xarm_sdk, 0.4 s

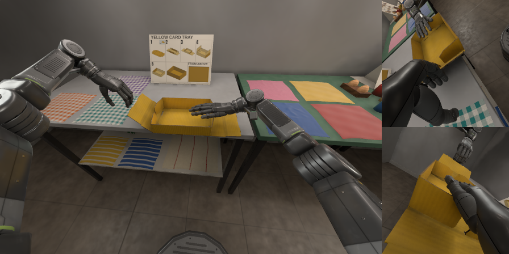R 605 -19 843, -12 47 -88, 4 88 47, 28, tips 56 104 74, 27 141 101, 4 153 102, -18 145 97, -40 123 85. L 601 382 938, 0 0 -100, -2 100 0, 57, tips 15 -11 124, 21 -83 125, 4 -83 125, -13 -84 122, -27 -85 109. Base. Head 6 36. Camera 163 10 1267, 70 9 -71, 10 -99 -2
right.set_servo_cartesian([605.3, -19.1, 842.9, 152.0, -6.9, -178.6])
right.set_gripper_position(246)
right.move_thumb(55.7, 104.1, 74.1)
right.move_index(26.6, 140.5, 100.7)
right.move_middle(3.9, 153.3, 102.2)
right.move_ring(-17.9, 144.6, 97.4)
right.move_little(-39.8, 122.6, 85.5)
left.set_servo_cartesian([600.6, 382.1, 938.1, -179.9, 0.2, -178.9])
left.set_gripper_position(504)
left.move_thumb(15.0, -11.2, 124.0)
left.move_index(21.0, -83.1, 125.2)
left.move_middle(3.9, -82.9, 125.1)
left.move_ring(-12.7, -83.9, 121.6)
left.move_little(-27.2, -85.3, 109.1)
base.move(0.0, 0.0, 0.0)
head.move(6.1, 35.9)

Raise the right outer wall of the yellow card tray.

right.set_servo_cartesian([599.4, -18.4, 834.1, 152.1, -7.1, -178.6])
right.set_gripper_position(255)
right.move_thumb(57.6, 103.2, 74.3)
right.move_index(27.0, 143.6, 96.7)
right.move_ring(-17.9, 144.7, 97.3)
right.move_little(-39.7, 122.9, 85.2)
left.set_servo_cartesian([600.9, 382.4, 938.3, -180.0, 0.2, -178.9])
left.set_gripper_position(505)
left.move_thumb(15.1, -11.0, 124.0)
left.move_index(20.9, -83.1, 125.7)
left.move_middle(3.9, -83.0, 125.0)
left.move_ring(-12.8, -84.5, 121.7)
left.move_little(-27.2, -85.5, 109.4)
base.move(-0.1, 0.0, 0.0)
